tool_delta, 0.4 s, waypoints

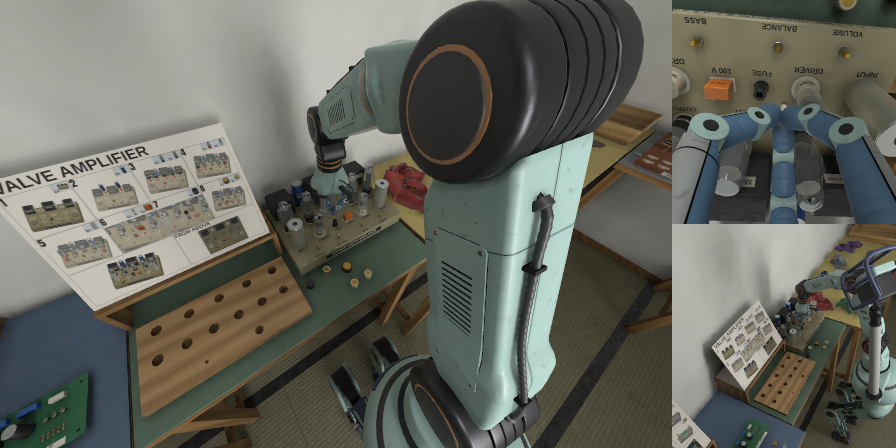R -17 471 448, -1 100 -2, -99 -1 -13, 1, tips 0 -11 146, 5 3 146, -8 4 146. Base. Camera 629, 0 77 64, 100 0 0

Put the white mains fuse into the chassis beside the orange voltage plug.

R474484540501499500499t500508496i492495495m510494494 B500500500
